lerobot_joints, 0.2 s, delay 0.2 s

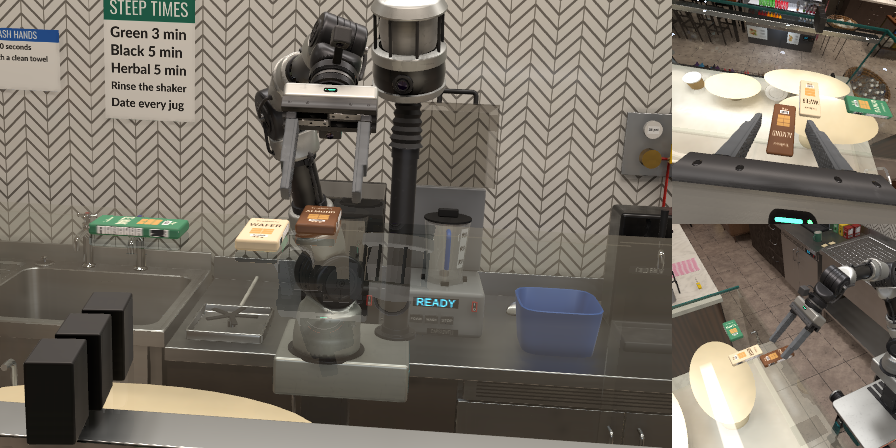R joints 60 19 88 71 142 -62 24, 622 30 1553, 75 0 -66, 0 -100 0, 80. Torso joints 326. Camera 1750 127 1776, -97 -7 -23, -8 100 4
{"j1.pos": 59.5, "j2.pos": 18.8, "j3.pos": 87.9, "j4.pos": 71.2, "j5.pos": 141.7, "j6.pos": -61.6, "j7.pos": 24.1, "grip.pos": 62, "t1.pos": 326.0}

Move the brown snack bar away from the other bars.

{"j1.pos": 59.1, "j2.pos": 19.3, "j3.pos": 86.2, "j4.pos": 75.2, "j5.pos": 140.3, "j6.pos": -57.7, "j7.pos": 26.4, "grip.pos": 62, "t1.pos": 326.1}
